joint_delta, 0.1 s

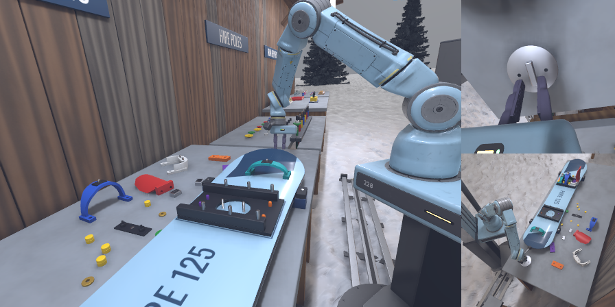R joints 45 46 -29 109 32 51 12, 281 -422 52, 12 13 -98, 76 -65 0, 22. Torso joints 568. Base. Camera 715 425 325, -25 -92 -30, -96 28 -7

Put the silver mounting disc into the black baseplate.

R505507506504511489494500 B500500500
